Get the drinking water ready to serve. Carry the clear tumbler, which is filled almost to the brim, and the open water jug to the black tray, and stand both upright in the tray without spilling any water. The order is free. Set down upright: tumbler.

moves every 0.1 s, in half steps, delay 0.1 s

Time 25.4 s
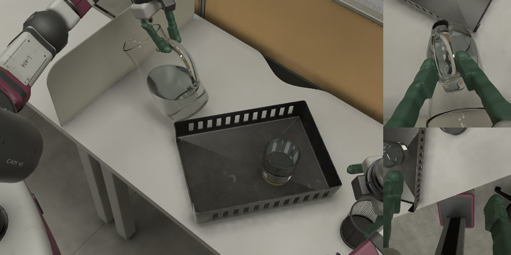C555 R577697348504597522514522403100e537668295 L491714457538588473442500419022e429679429

hold
hold
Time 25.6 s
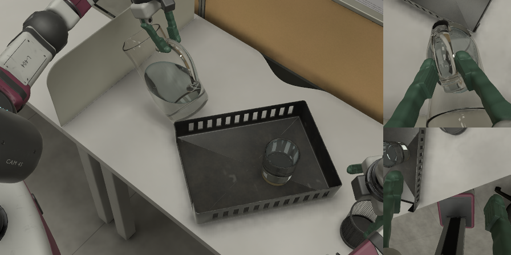C555 R577697348505597523514522403100e537668295 L490714457538588472442499419022e429679430

L496484496
L496480496
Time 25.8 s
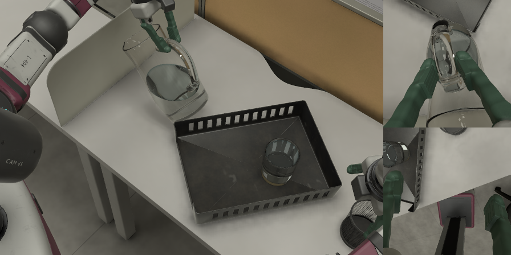C555 R577697348505597522514522403100e537668295 L490714457538588472442499419022e429679430

L496474496
L497470494
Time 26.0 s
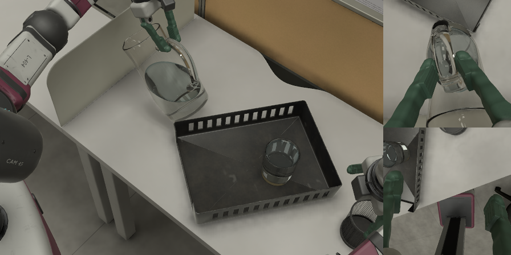C555 R577697348504597522514522403100e537668295 L490713457538589472442499419022e430678430

L499462492
L504454486500498496500
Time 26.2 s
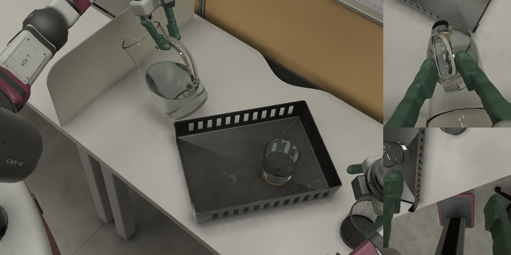C555 R577697348505597522514522403100e537668295 L490712457537589472442499419022e430677430

L509444477500496496500
L514440465500496498500
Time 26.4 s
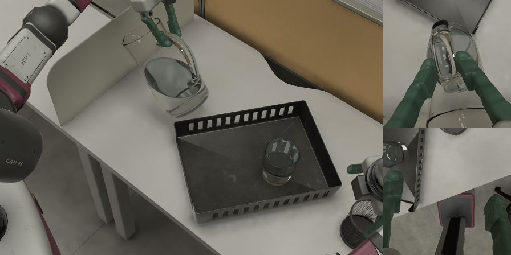C555 R577697348505597522514522403100e537668295 L491708456538588473442500418022e430676430

L522438452500496498500
L525442442500494498500
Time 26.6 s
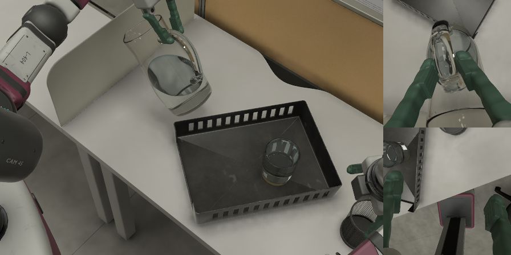C555 R577697348505597522514522403100e537668295 L493703453538589474444500417022e430675430

L523450436500496500500
L522462430502498500500
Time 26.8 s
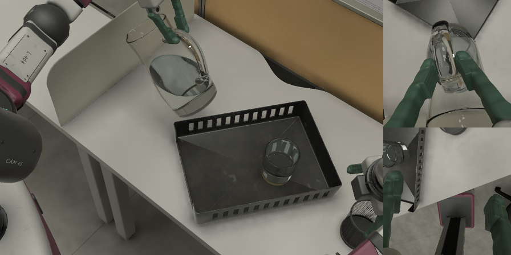C555 R577697348505597522514522403100e537668295 L496698447539589475446500416022e431675430

L524476426502500500500
L525490424502502502500
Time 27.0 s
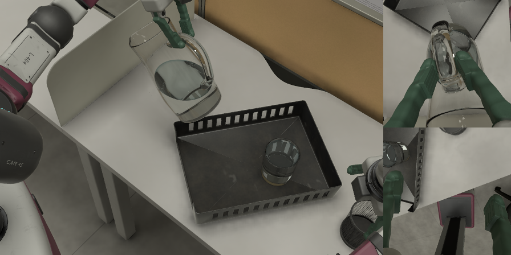C555 R577697348504597522514522403100e537668295 L499694440538590476447500415022e433676430

L524512426502502504500
L522530434504504502500
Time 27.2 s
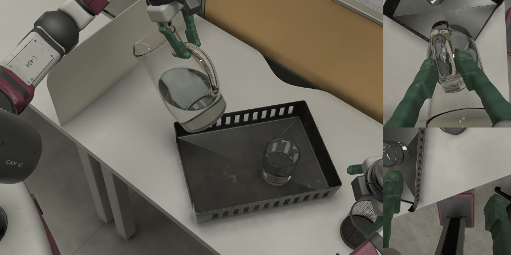C555 R577697348505597522514522403100e537668295 L502694432536590477447500415022e436678428

L514542449502506502500
L506544464502506504500
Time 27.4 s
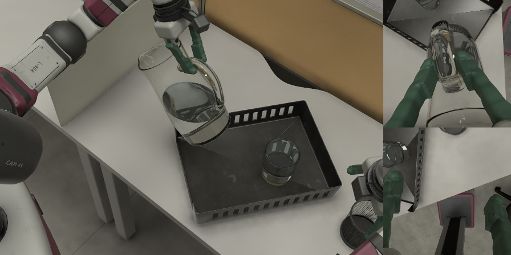C555 R577697348505597523514522403100e537668295 L505699425534591479446501416022e439683426

L503538476
L504526482502502502500
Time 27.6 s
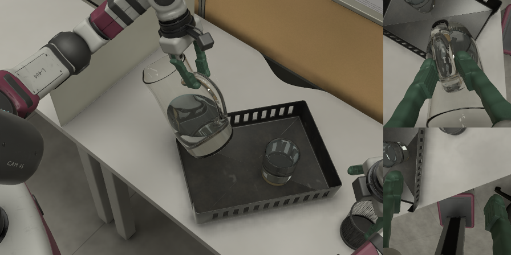C555 R577697348504597523514522403100e537668295 L507705421532592478444500417022e441688423

L504514486
L501506488500502500500
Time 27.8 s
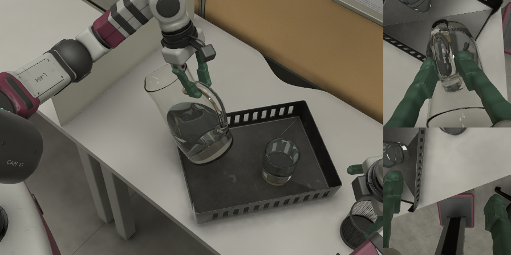C555 R577697348505597522514522403100e537668295 L508709420531593479444500417022e441691421

L501498492
L499492494
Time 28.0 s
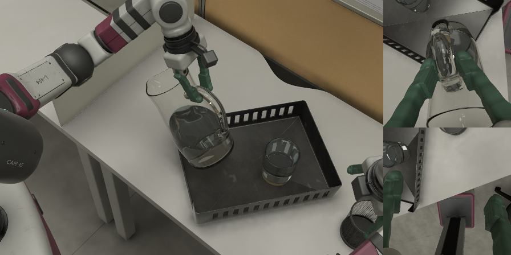C555 R577697348504597523514522403100e537668295 L508712419531593478443500418022e442692421

L498490496502500500500
hold
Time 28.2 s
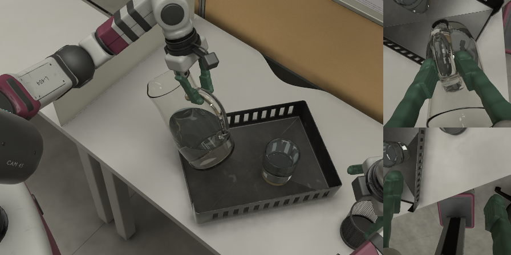C555 R577697348504597523514522403100e537668295 L509712418531593478443500418022e442693420

hold
hold
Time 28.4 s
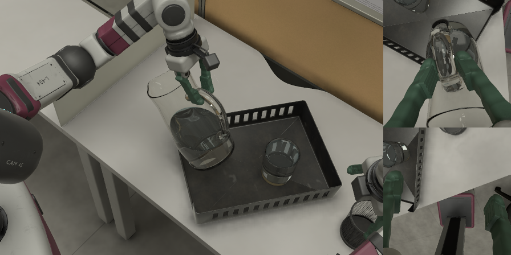C555 R577697348504597523514522403100e537668295 L509712418530593479443500418022e442693420

hold
hold
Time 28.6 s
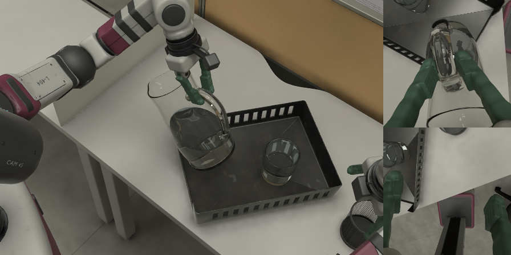C555 R577697348504597523514522403100e537668295 L509712418530593479443500418022e442693420

L493486493
hold
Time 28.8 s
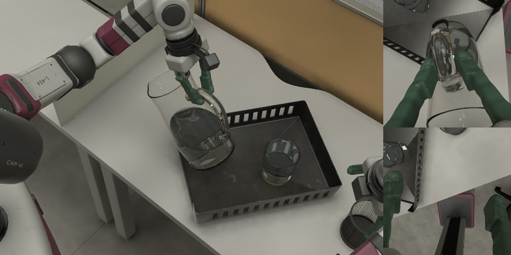C555 R577697348504597523514522403100e537668295 L509712418530593479443500418022e442693420

hold
hold
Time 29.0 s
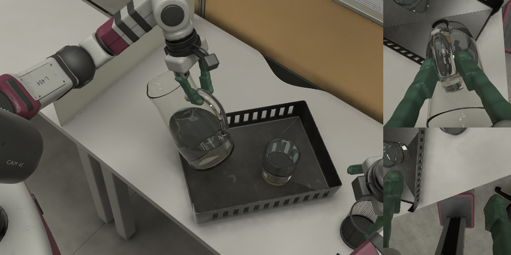C555 R577697348504597523514522403100e537668295 L508712418530593479443500418022e442693420

hold
L499488494
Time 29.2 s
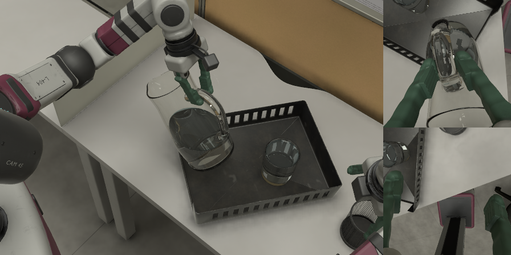C555 R577697348504597523514522403100e537668295 L508712418530593479443500418022e442693420

L505490491
L510492485
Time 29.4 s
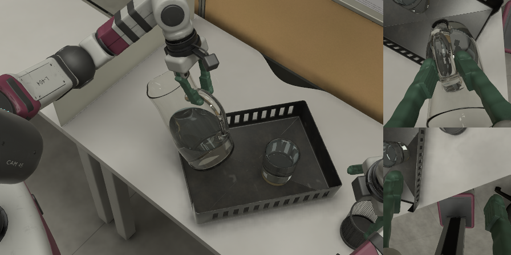C555 R577697348504597523514522403100e537668295 L509712418530593479443500418022e442693420

L516494482
L518498480
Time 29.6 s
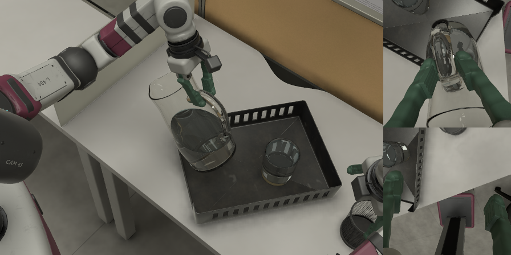C555 R577697348505597523514522403100e537668295 L510713417530593479443500418022e444693419

L518500482500500500500
L518500482
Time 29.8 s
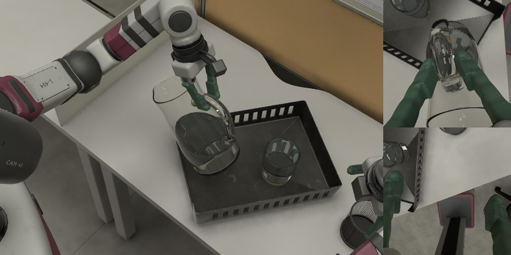C555 R577697348505597523514522403100e537668295 L513714415530593479443500418022e446694417

L518496482
L518494480
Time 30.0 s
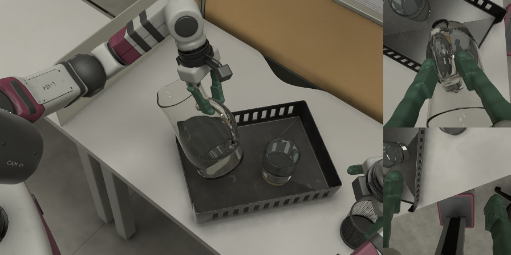C555 R577697348505597523514522403100e537668295 L515715413530593479443500418022e449695416

L523494476500500500500
L529496473502500500500
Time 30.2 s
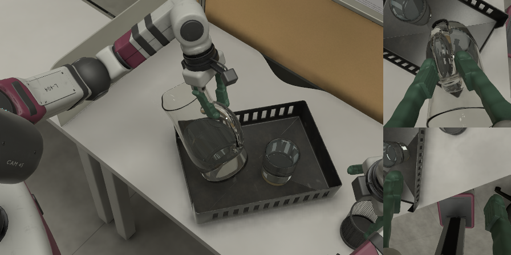C555 R577697348505597523514522403100e537668295 L518716411530593479443500418022e451695414

L534500470
L536506468500500500500
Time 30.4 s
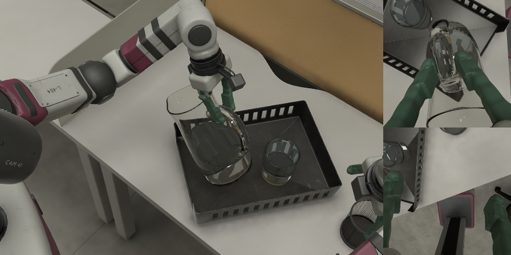C555 R577697348505597523514522403100e537668295 L521716409529594480443500418022e455695412

L538514470
L538524470
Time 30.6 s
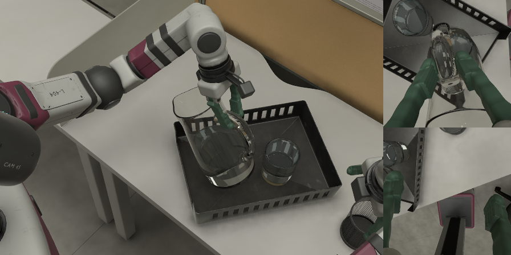C555 R577696348505597523514522403100e537668295 L526717405529594481443501418022e459695409

L537530474500500502500
L533536478
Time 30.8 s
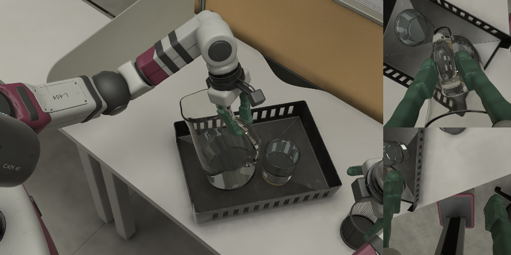C555 R577696347505597523514522403100e537668295 L531719402529594481442501418022e462695405

L528540481500498504500
L524542487
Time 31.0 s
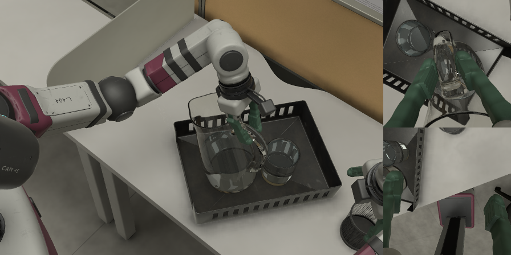C555 R577696347505597523513522403100e537668295 L535721398529594481442502419022e466695402

L517532492498498504500
L511518493
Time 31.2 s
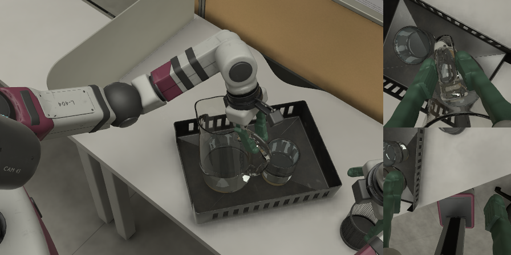C555 R577697347505597523514522403100e537668295 L538726396527594482442501418022e468696399

L505508493
L503504492
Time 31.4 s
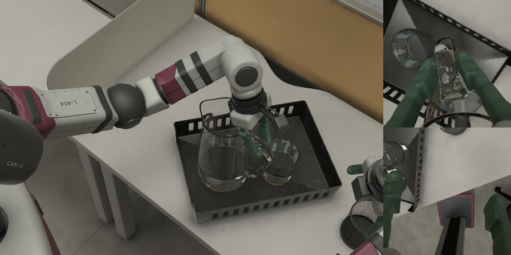C555 R577697348504597523514522403100e537668295 L540728396527595481443500418022e469695398

L501500494
L500502498500498500528
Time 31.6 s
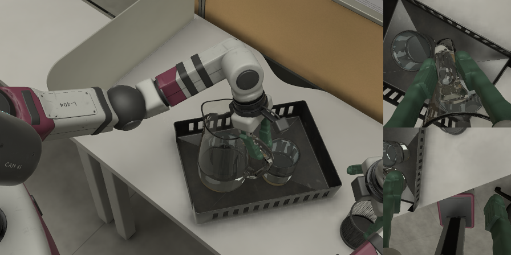C555 R577696348505597523514522403100e537668295 L541729395527595482442500418022e469696397

hold
R498498500
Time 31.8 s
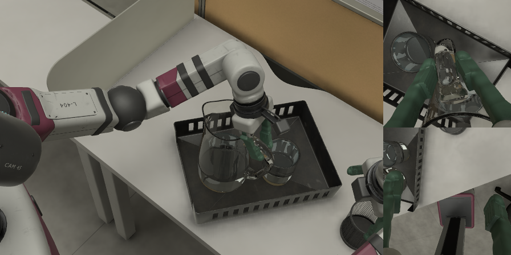C555 R577696348505597523514522403100e537668295 L541729395527595482442500418022e470696397

hold
hold
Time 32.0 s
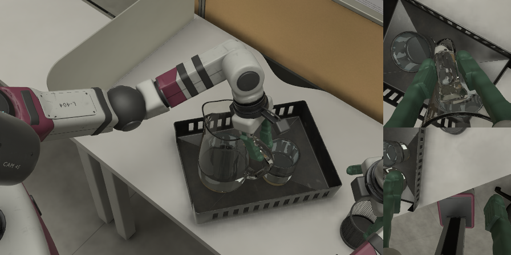C555 R577696348505597523514522403100e537668295 L541729395527595482443500418027e470696397

hold
hold
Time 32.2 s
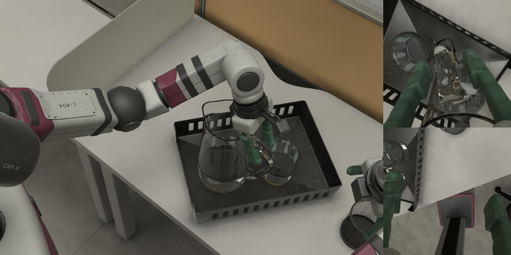C555 R577696348505597523514522403100e537668295 L541729394527595482443500418044e469696397

hold
hold
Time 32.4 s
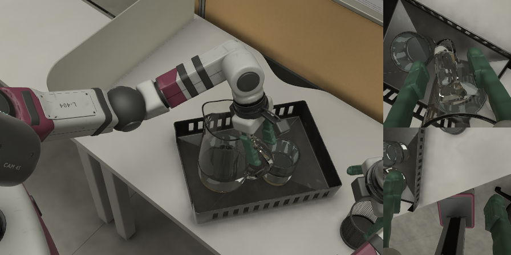C555 R577696348505597523514522403100e537668295 L541729395527595482443500418050e470696397

hold
R500500500
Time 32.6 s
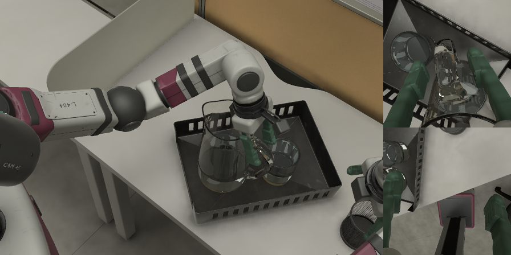C555 R577696348505597523514522403100e537668295 L541729395527595482443500418050e470696397

hold
L502502502
